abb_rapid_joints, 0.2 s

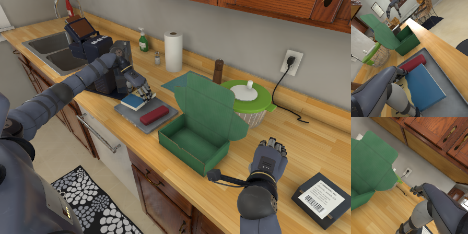R joints 53 67 -45 117 44 -41 39, 605 -249 179, 54 19 -82, 77 27 57, 96, tips 15 -12 123, 21 106 124, 4 106 125, -13 107 122, -28 104 102. L joints 66 49 -42 53 97 -95 -79, 601 404 64, 4 -2 -100, -21 98 -2, 96, tips 15 13 123, 21 -106 124, 3 -104 125, -13 -104 121, -27 -99 105. Torso joints 687. Base. Camera 176 -376 685, 49 57 -66, 75 -66 -1
T_ROB_R: MoveAbsJ [52.9,66.8,-45.5,117.4,44.0,-41.0,38.8], vmax, fine, tool0;
T_ROB_R: g_MoveTo 96.0;
T_ROB_R: Set_thumb [15.0,-12.1,123.1];
T_ROB_R: Set_index [21.1,105.7,124.2];
T_ROB_R: Set_middle [4.0,106.3,125.3];
T_ROB_R: Set_ring [-12.5,106.7,121.6];
T_ROB_R: Set_little [-28.2,104.4,102.2];
T_ROB_L: MoveAbsJ [66.3,48.6,-42.0,52.8,97.2,-94.8,-78.7], vmax, fine, tool0;
T_ROB_L: g_MoveTo 96.0;
T_ROB_L: Set_thumb [14.9,12.6,122.8];
T_ROB_L: Set_index [21.0,-106.5,123.9];
T_ROB_L: Set_middle [3.4,-104.0,125.5];
T_ROB_L: Set_ring [-12.6,-104.0,121.3];
T_ROB_L: Set_little [-27.4,-98.6,105.3];
Set_torso [686.6];
Set_base [0.0,0.0,0.0];

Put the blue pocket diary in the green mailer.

T_ROB_R: MoveAbsJ [52.9,66.9,-45.4,117.6,44.0,-41.0,38.9], vmax, fine, tool0;
T_ROB_R: Set_thumb [14.9,-12.0,123.1];
T_ROB_R: Set_ring [-12.6,106.7,121.6];
T_ROB_R: Set_little [-28.2,104.3,102.2];
T_ROB_L: MoveAbsJ [67.1,52.0,-43.1,62.1,99.2,-91.9,-67.4], vmax, fine, tool0;
T_ROB_L: g_MoveTo 88.0;
T_ROB_L: Set_thumb [15.0,-25.5,126.8];
T_ROB_L: Set_index [20.0,-88.1,128.7];
T_ROB_L: Set_middle [3.7,-94.2,126.5];
T_ROB_L: Set_ring [-12.4,-98.2,122.3];
T_ROB_L: Set_little [-27.5,-100.0,105.1];
Set_base [0.1,0.0,0.0];
